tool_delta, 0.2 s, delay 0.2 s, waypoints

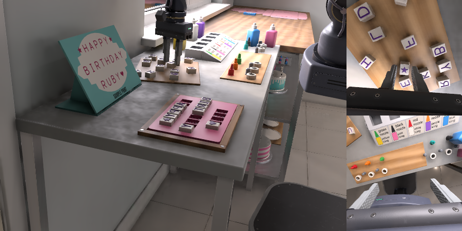R 327 52 1337, 0 100 0, 48 0 88, 110. L 14 290 1146, 0 100 0, -83 0 55, 31. Camera 322, 2 39 92, 100 -6 0

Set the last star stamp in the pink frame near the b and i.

R500499500500500501500 L500501505500500500482
